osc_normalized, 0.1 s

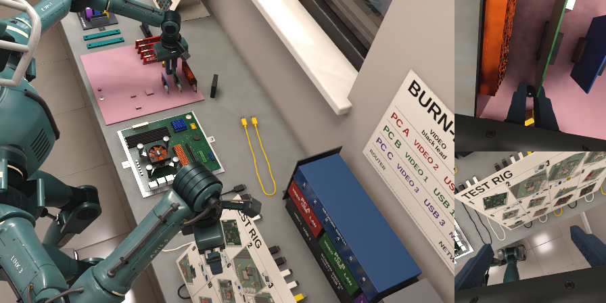R 446 -401 362, 18 -1 -98, -4 -100 0, 110. L 523 422 17, 0 0 -100, -98 -17 0, 10. Base. Camera 296 -757 1170, 23 55 -80, 96 -25 11

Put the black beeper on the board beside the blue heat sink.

[0.000, 0.000, 0.000, 0.000, 0.000, 0.000, -1.00, 0.000, -0.001, 0.075, 0.000, 0.000, 0.000, 1.00, 0.000, 0.000, 0.000]
